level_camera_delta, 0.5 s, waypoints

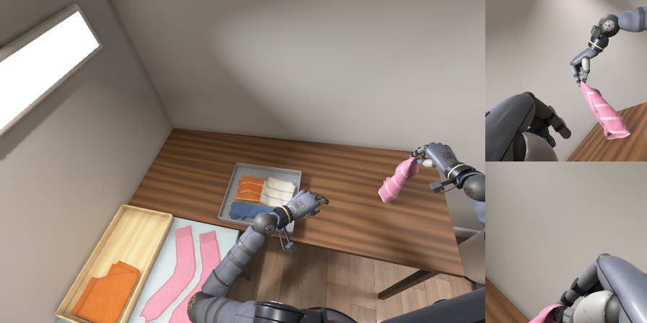R 512 734 530, -15 82 55, -9 -57 82, 0, tips 16 42 125, 17 52 126, 6 45 63, -10 43 56, -22 41 51. L 170 782 386, 63 71 31, -63 71 -31, 17, tips 15 -24 124, 15 -69 125, 7 -43 74, -10 -40 66, -22 -39 59. Base. Camera 972, -11 78 61, 99 14 0

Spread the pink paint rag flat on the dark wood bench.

R452428476495504500500t503532484i506468482m500499501r499500500l500500500 L500500500500500500501t500500500i500501500m500500500r500500500l501500499 B500500500
